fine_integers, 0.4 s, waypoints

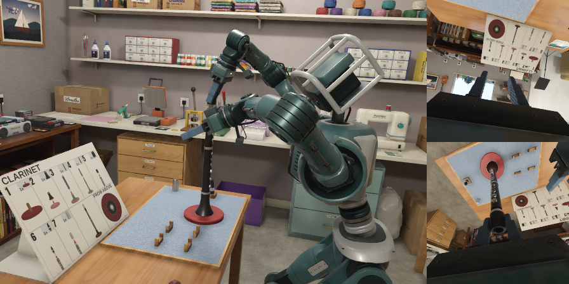R 447 5 450, 37 -4 -93, 9 100 0, 30. L 470 188 358, 88 1 -48, 0 100 1, 45. Base. Camera 166 1173 586, 22 -95 -23, -97 -24 6
44744,479,45030,1247,27575,-262,3030,46956,18787,35804,8,20751,104,4458,0,0,0

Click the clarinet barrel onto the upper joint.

44939,527,43030,1223,27672,-398,0,46969,18814,35721,-49,20701,69,4458,-6,-4,0
